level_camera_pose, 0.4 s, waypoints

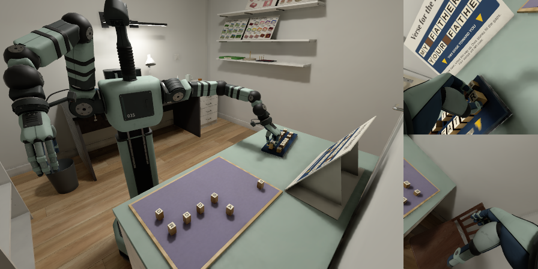R -365 258 386, 0 100 0, 52 0 -85, 81, tips 13 -10 103, 18 89 104, 3 90 105, -11 90 102. L 380 510 892, 1 100 0, -82 0 58, 7, tips 13 -25 104, 13 -52 105, 6 -38 53, -8 -37 47. Base. Camera 561, 0 45 89, 100 1 0
R409565347500600500552500415081t500500500i500500500m500500500r500500500 L595628473501600500418500558007t500500500i500500500m500500500r500500500 B500500500

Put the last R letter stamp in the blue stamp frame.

L595630473500600500418500558000t501485495i502514495
